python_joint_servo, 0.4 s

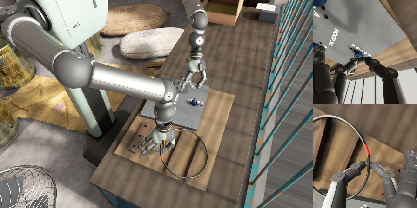R joints 93 12 -126 68 -64 9 -73, 616 -174 89, 2 -16 -99, -76 -65 9, 0, tips 0 -7 144, 23 90 138, 0 7 147, -23 91 138. L joints 72 54 -92 100 -51 -9 0, 569 210 104, 26 -32 -91, 65 76 -9, 0, tips 0 8 144, 23 -91 138, 0 -6 146, -23 -91 138. Torso joints 850. Base. Camera 877 -510 929, -39 49 -78, 82 57 -6
right.servo_j([1.619, 0.218, -2.205, 1.194, -1.123, 0.155, -1.270])
right.gripper.move(0.000)
right.move_thumb(0.000, -0.007, 0.144)
right.move_index(0.023, 0.090, 0.138)
right.move_middle(0.000, 0.007, 0.147)
right.move_ring(-0.023, 0.091, 0.138)
left.servo_j([1.262, 0.939, -1.613, 1.741, -0.884, -0.159, 0.003])
left.gripper.move(0.000)
left.move_thumb(0.000, 0.008, 0.144)
left.move_index(0.023, -0.091, 0.138)
left.move_middle(0.000, -0.006, 0.146)
left.move_ring(-0.023, -0.091, 0.138)
torso.move(0.850)
base.move(0.000, 0.000, 0.000)

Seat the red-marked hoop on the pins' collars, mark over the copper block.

right.servo_j([1.548, 0.166, -2.241, 1.102, -1.122, 0.169, -1.295])
right.move_thumb(0.000, -0.004, 0.143)
right.move_index(0.023, 0.090, 0.139)
right.move_middle(0.000, 0.000, 0.143)
left.servo_j([1.262, 0.940, -1.613, 1.742, -0.884, -0.160, 0.003])
left.move_thumb(0.000, 0.007, 0.143)
left.move_index(0.023, -0.090, 0.138)
left.move_middle(0.000, -0.003, 0.145)
left.move_ring(-0.023, -0.090, 0.138)
